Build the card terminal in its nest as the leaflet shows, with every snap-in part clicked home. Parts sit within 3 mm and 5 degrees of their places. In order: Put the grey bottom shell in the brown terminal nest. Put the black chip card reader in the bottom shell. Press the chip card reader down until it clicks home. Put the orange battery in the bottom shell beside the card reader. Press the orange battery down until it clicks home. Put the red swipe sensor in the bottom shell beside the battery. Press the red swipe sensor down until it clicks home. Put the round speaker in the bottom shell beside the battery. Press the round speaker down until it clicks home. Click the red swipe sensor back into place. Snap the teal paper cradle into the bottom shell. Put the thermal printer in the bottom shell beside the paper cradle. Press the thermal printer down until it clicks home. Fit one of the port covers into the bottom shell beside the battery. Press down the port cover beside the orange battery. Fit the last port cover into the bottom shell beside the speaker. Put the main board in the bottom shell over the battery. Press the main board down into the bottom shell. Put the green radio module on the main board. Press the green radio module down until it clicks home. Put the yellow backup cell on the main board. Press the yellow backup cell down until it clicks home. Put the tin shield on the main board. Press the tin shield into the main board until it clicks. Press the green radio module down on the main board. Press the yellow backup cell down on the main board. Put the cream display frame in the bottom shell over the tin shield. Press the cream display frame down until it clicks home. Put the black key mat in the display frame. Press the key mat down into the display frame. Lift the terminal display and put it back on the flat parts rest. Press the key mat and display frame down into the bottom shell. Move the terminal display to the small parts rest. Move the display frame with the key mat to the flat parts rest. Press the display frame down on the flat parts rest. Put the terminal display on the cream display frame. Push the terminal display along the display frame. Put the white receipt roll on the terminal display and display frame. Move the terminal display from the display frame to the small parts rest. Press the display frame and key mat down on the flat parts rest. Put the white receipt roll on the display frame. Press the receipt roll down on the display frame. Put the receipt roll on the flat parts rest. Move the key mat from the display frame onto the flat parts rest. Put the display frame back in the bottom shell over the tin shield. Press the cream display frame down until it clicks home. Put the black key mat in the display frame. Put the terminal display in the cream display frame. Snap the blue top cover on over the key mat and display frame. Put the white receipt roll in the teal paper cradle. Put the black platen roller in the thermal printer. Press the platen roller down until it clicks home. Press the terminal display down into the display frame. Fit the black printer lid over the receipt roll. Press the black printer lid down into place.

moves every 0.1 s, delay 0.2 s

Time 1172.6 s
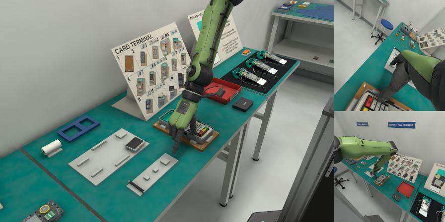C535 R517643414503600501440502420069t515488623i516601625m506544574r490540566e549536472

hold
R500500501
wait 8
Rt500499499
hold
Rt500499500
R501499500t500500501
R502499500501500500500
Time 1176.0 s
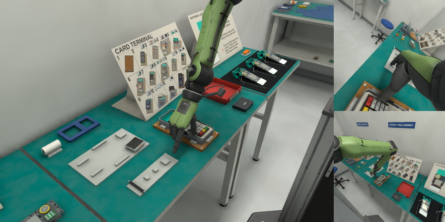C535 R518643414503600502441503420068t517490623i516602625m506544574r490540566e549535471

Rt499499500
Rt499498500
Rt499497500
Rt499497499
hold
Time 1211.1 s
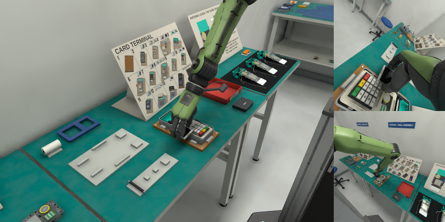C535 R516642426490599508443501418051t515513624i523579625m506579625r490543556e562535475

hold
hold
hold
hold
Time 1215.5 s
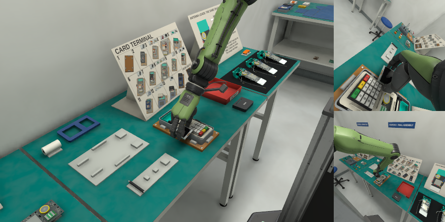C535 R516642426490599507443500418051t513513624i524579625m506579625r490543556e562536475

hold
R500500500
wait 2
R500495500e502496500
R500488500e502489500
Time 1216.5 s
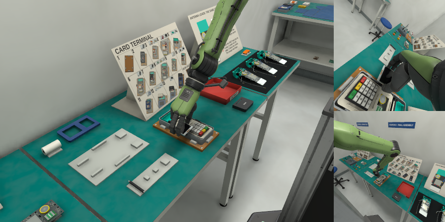C535 R516637426490599507443500418051t515513624i524579625m507579625r490543556e562531475

hold
hold
hold
R493495501
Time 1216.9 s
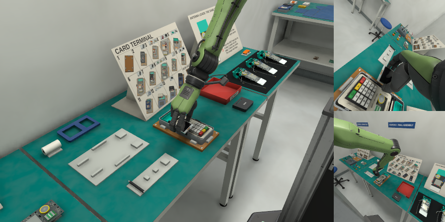C535 R516636426490599507443500418051t515513624i524579625m507579625r490543556e562529475

R484491503499500500500
R473485504498500500500
R466480504497499499500
R462476502497499498500
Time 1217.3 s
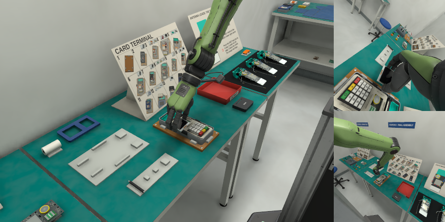C535 R512633426490599507443500418051t515513624i524579625m507579625r490543556e559527474

R463474500497499498500
R464472497498499498500
R465471495498499498500
R467471493498499497500
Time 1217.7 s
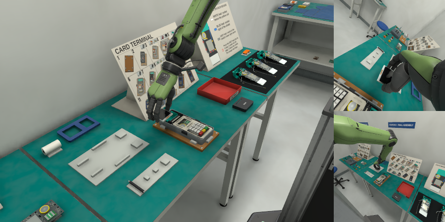C535 R496623427493600502444498417051t515513624i524579625m507579625r490543556e548518470

R468471492498499497500
R468469491499499497500
R470469490499499497500
R477474490499499497500
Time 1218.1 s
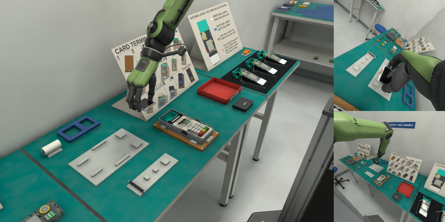C535 R483611423497600500445498416051t515513624i524579625m507579625r490543556e537508464

R485481491
R492490495500500499500
hold
hold
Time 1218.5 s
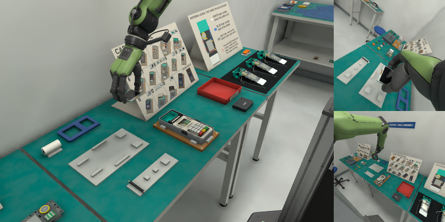C535 R474601419500600499446499416051t515513624i524579625m507579625r490543556e531501457

hold
R500501499
R500505499e500506499
R500511499e500511499
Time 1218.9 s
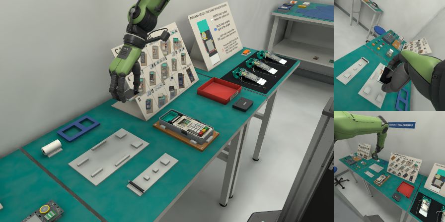C535 R474601419501600499446499416051t515513624i524579625m507579625r490543556e530500456

R500517500e500517500
R500523500e500521500
R500527500e501524501
R500528500e501525502
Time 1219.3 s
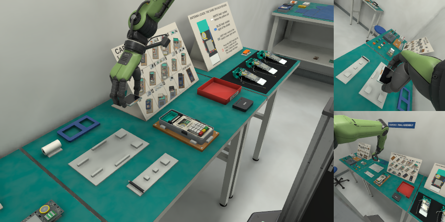C535 R474606419501600499446499416051t515513624i524579625m507579625r490543556e530504456

R499527500e501524501
R498525499t502516498m499493499e500523500
R498526499e500523500
R498525499e500523500
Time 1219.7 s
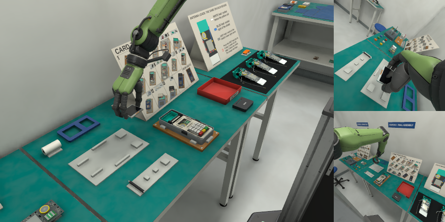C535 R475617419500600499445499416051t515513624i524579625m507579625r490543556e530515456

R498525500e500523500
R498525500e500523500
R499526499e500523500
R499526499e500523500
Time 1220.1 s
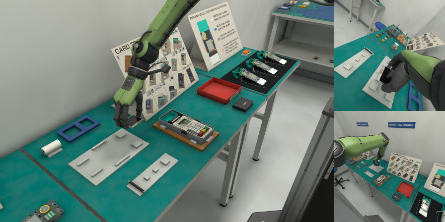C535 R474627419500600499445499416051t516513624i523579625m506579625r490543556e530524456

R498525499e500523500
R498525500e500523500
R498525500e500523500
R499524499e500523499
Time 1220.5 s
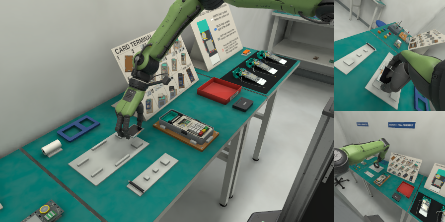C535 R474637419500600499445499416051t516513624i523579625m506579625r490543556e530534456

R499520499e498521498
R499513499t500515498e498515498
R499506500
hold
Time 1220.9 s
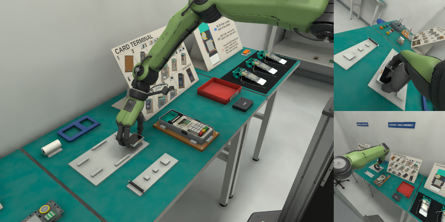C535 R474646419501600499446499416051t516513624i523579625m506579625r490543556e530544456

R501499500
hold
hold
hold
R501500499
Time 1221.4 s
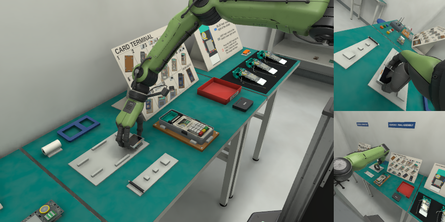C535 R474647419501600499446499416051t515513624i523579625m506579625r490543556e530546456

R501501499
R501503500e500503500
R500504500
R500504500
R500504500e499504499
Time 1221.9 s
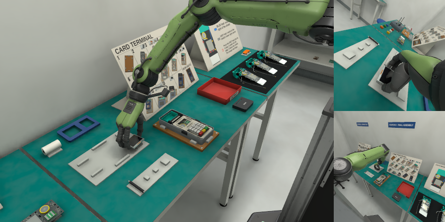C535 R474647419500600499446499416051t515513624i523579625m506579625r490543556e530546456

R500504500
R500504500
R500503499
hold
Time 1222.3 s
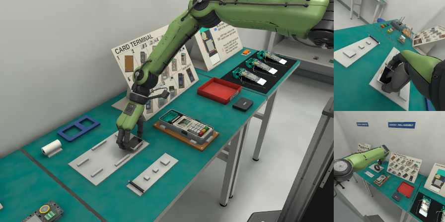C535 R474649419501600499446499416051t515513624i523579625m506579625r490543556e530548456

hold
hold
Rt500508499i500496500m500496499
Rt500501500i500499500m500499500
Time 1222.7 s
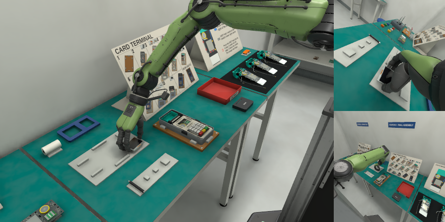C535 R474650419501600499446499416051t515513624i523579625m506579625r490543556e530549456

Rt500499500i500501500m500501500
Rt500498500i500503500m500503500
Rt500497500i500504500m500504500
Rt500495500i500505500m500505500r500499502
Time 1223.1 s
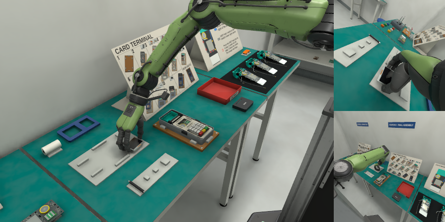C535 R474650419501600499446499416054t515511624i524580625m506580625r490543556e530549456

Rt500497500i500504500m500504500r500499505
Rr500499505
Rr500499505
Rr500499505
